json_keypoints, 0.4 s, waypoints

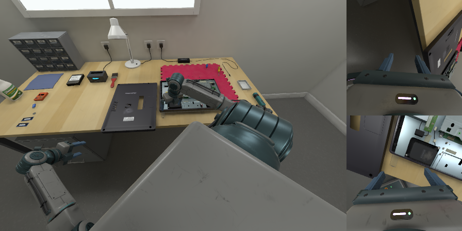R 464 -452 867, 20 0 -98, -35 -94 -7, 110. L 687 74 781, 26 -58 -77, 13 -77 62, 60. Camera 103 -59 1438, 41 -47 -78, -76 -66 0
{"right": {"points": [440.9, -451.7, 984.9, 486.8, -391.0, 871.6, 441.8, -512.6, 862.8]}, "left": {"points": [655.1, 144.0, 873.2, 692.0, 43.4, 805.8, 681.7, 105.4, 755.6]}}

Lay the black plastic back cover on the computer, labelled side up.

{"right": {"points": [553.7, -445.1, 984.2, 612.2, -390.8, 873.5, 541.2, -498.8, 859.4]}, "left": {"points": [627.7, 98.5, 816.2, 686.5, -13.0, 805.0, 678.2, 19.0, 731.7]}}
